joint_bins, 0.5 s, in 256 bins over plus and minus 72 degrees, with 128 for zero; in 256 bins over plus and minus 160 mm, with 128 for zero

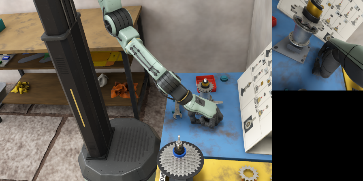R joints 48 20 52 35 -45 -60, 541 -359 818, 5 -1 -100, 99 -13 5, 14, tips 22 33 128, 23 80 130, 8 53 90, -13 48 79. Torso joints 839. Base. Camera 491 -1179 1679, -20 76 -62, 98 14 -14

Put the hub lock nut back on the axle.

128 128 128 128 128 128 10 128 131 128 129 122 128 128 128 128 128 128 128 128 128 128 128
